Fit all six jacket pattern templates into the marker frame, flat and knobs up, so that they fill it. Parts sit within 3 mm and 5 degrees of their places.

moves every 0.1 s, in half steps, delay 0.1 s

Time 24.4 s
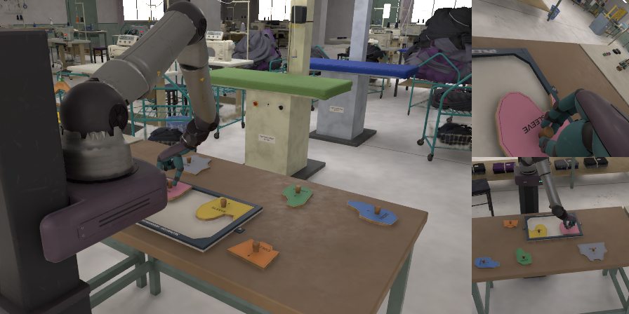C520 R446627550498600499400498508010t515534624i523558625m506558625r490540559l479538554e467505500

R500508500
hold
R500502500
hold
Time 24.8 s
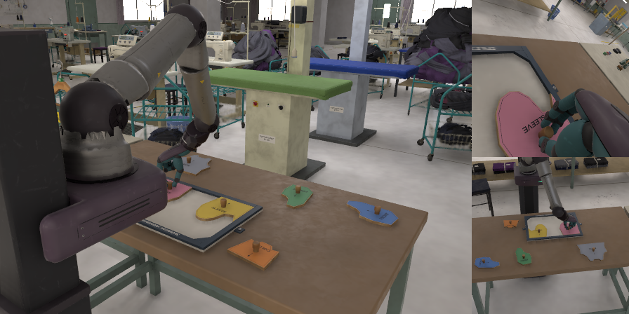C520 R445628551498600499400498508009t515534624i524558625m506557625r490540559l479538554e467507501

hold
Rt501510497i499495498m500496498l500500501
Rt500502500i500499500m500499500l500500501
R502498499t500498500i500502500m500502500l501500500
R501496497t500496500i500504500m500504500l501500500
R501494497t500492500i500509500m500510500r500500501
R501490497t499490500i500512499m500512500r500500502l500500503
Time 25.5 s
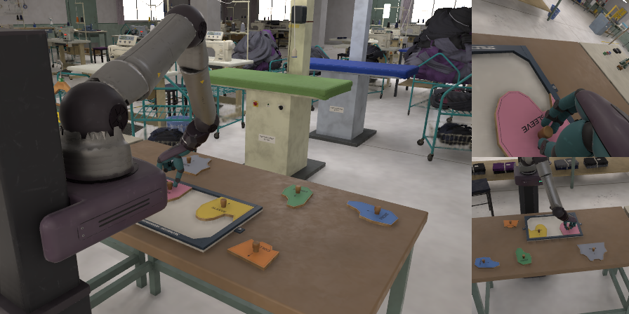C520 R446628551498600499400498508016t516530624i524562626m506560625r490540559l479538554e467507501

R501476497t499494500i500508500
R505460497500502500500r500500505
R529444497500510500500r500501503l500500502
R558438496500520500500r500501503e513458469
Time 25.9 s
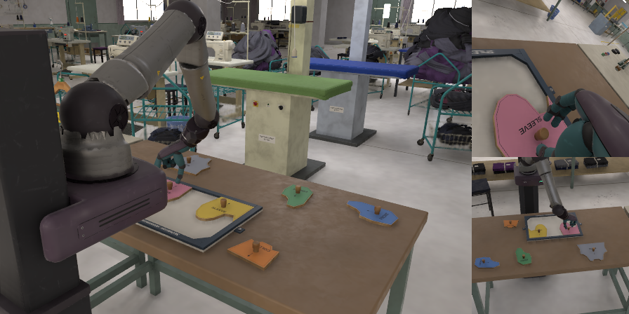C520 R446624551498600499400498508034t515523624i524572625m506571625r490540563l479538557e467505500

R590454496500540500500r500500502l500501501e529464465
R608474498500556500500r500500502l501501501e541476464
R620490497500568500500e550484463
R624498497500572500500
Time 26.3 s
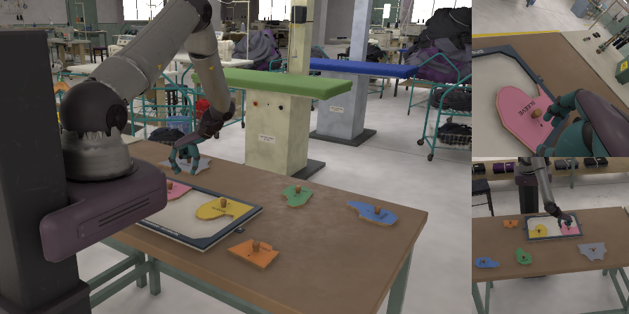C520 R460617551498600500405498531034t515523624i524572626m506571625r490540566l479539559e471498494

R625498498502574499500l500500501
R624498497501574497500
R626498496501574497500
R626498496501574497500
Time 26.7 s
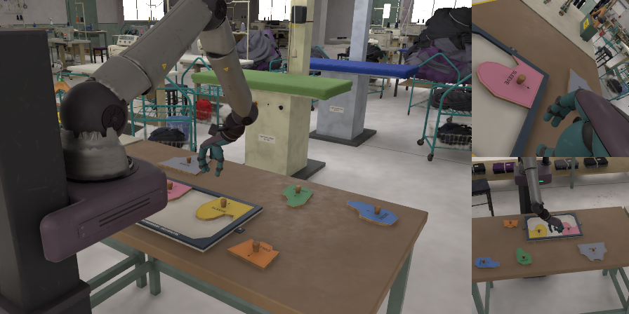C520 R481617551498600501427498568034t515523624i524572626m506571625r490540566l479539560e479496488

R626498496499574498500e527500476
R624498497500574500500e522502482
R623498498502574499500
R624498497501574497500
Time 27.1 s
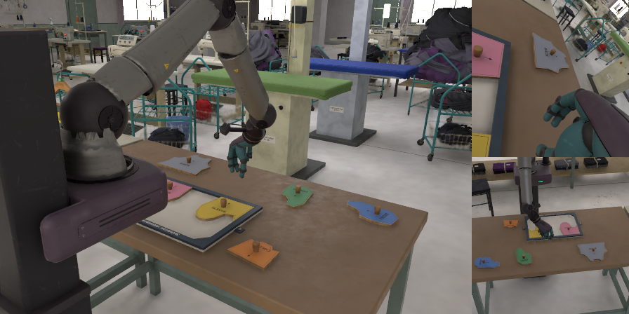C520 R502617551499600501462499592034t515523624i524572626m506571625r490540566l479539560e484496483

R624498497499574498500
R624498500499574498500
R624500500499574498500
R624500500501572497500
